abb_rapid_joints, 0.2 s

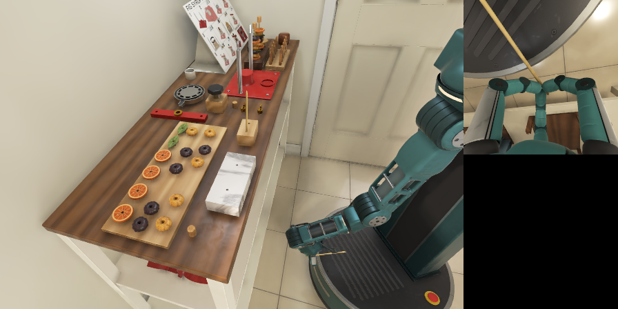R joints 10 8 58 -18 -108 -28, 288 -71 276, -12 2 -99, 95 30 -10, 3, tips 0 -8 137, 11 6 137, -8 4 137. Torso joints 335. Base. Camera 662 351 1356, -13 -72 -69, -97 24 -7
MoveAbsJ [10.4,8.1,57.8,-18.4,-108.4,-28.1], vmax, fine, tool0;
g_MoveTo 3.0;
Set_thumb [0.0,-8.2,136.7];
Set_index [10.7,6.2,136.6];
Set_middle [-7.7,4.5,136.9];
Set_torso [335.3];
Set_base [0.0,0.0,0.0];

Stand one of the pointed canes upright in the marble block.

MoveAbsJ [10.4,7.9,58.5,-18.4,-108.9,-28.3], vmax, fine, tool0;
g_MoveTo 0.0;
Set_thumb [0.0,-5.5,134.3];
Set_index [4.6,2.4,133.7];
Set_middle [-3.6,2.4,133.5];
Set_base [0.2,0.0,0.0];
